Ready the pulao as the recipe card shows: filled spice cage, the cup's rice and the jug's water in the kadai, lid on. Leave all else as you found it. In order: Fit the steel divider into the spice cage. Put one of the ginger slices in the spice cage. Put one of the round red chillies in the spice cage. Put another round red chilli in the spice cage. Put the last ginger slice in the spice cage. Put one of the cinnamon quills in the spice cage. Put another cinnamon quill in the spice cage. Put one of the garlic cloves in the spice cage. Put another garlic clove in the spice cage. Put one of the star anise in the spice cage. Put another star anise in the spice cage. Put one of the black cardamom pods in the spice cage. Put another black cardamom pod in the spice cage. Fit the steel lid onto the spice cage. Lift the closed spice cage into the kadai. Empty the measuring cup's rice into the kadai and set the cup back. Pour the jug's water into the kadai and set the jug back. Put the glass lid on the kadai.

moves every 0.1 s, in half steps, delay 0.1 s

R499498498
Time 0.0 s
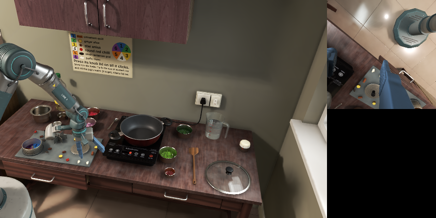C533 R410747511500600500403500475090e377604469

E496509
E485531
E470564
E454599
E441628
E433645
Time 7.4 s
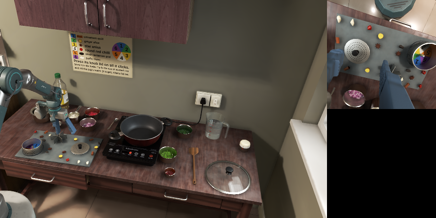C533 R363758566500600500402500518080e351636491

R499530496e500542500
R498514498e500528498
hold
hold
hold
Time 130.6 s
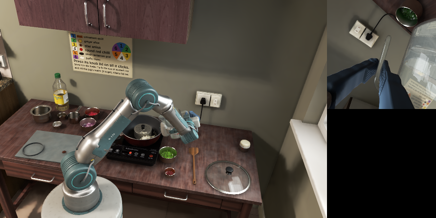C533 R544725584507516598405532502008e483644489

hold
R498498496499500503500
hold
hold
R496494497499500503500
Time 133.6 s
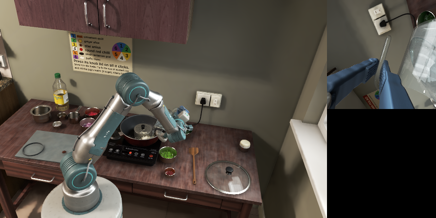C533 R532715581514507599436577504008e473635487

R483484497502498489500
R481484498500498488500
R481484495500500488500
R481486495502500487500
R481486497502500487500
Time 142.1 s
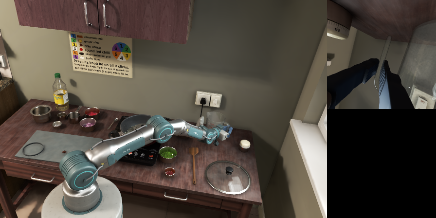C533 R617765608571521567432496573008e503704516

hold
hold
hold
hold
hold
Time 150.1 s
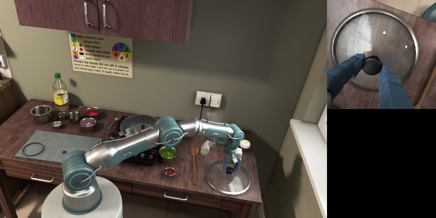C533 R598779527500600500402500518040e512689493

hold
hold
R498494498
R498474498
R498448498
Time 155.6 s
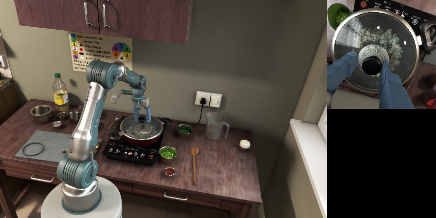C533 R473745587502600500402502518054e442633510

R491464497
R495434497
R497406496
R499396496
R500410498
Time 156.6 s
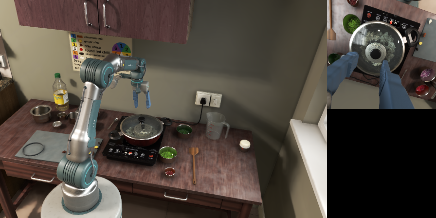C533 R472720587501600500402501518054e439628502

hold
R499498496
hold
hold
hold
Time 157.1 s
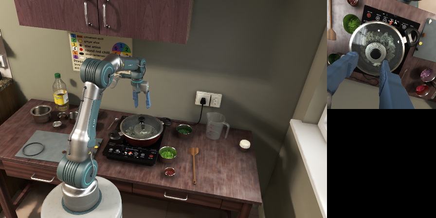C533 R472719587501600500402502518054e439628502

hold
hold
hold
hold
hold
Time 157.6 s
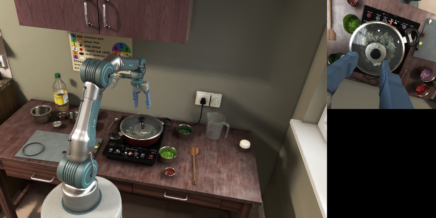C533 R472719587501600500402502518054e439628502

hold
hold
hold
hold
hold
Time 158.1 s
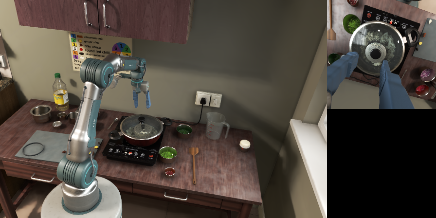C533 R472719587501600500402502518054e439628502

hold
hold
hold
hold
hold
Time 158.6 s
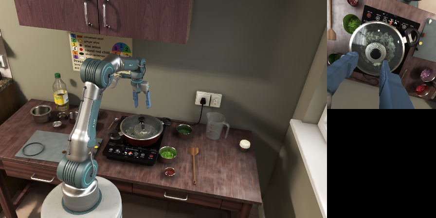C533 R472719587501600500402502518054e439628502

hold
hold
hold
hold
hold
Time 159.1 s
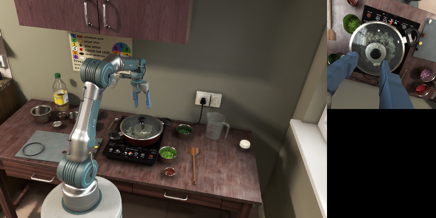C533 R472719587501600500402502518054e439628502

hold
hold
hold
hold
hold
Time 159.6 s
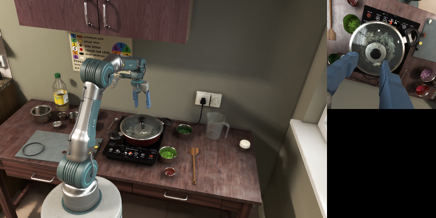C533 R472719587501600500402502518054e439628502

hold
hold
hold
hold
hold
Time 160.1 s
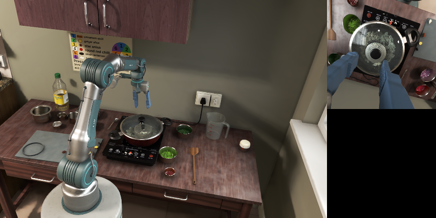C533 R472719587501600500402502518054e439628502

hold
hold
hold
hold
hold
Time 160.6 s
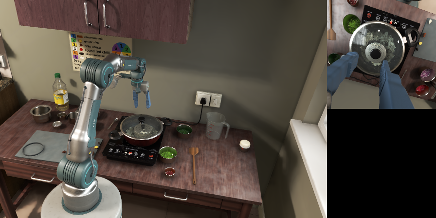C533 R472719587501600500402502518054e439628502

hold
hold
hold
hold
hold
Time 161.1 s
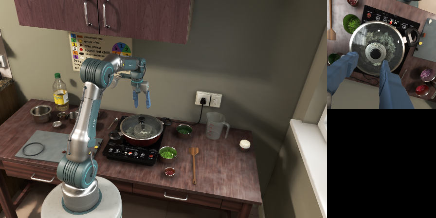C533 R472719587501600500402502518054e439628502

hold
hold
hold
hold
hold
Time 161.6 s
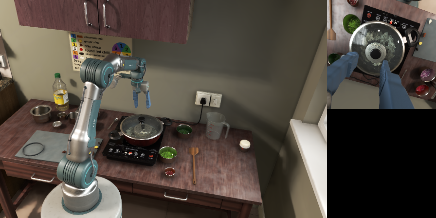C533 R472719587501600500402502518054e439628502

hold
hold
hold
hold
hold
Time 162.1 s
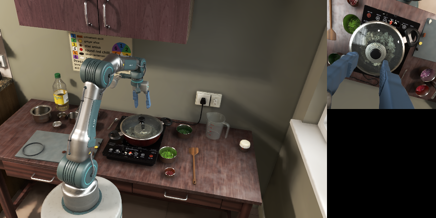C533 R472719587501600500402502518054e439628502

hold
hold
hold
hold
hold
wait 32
done
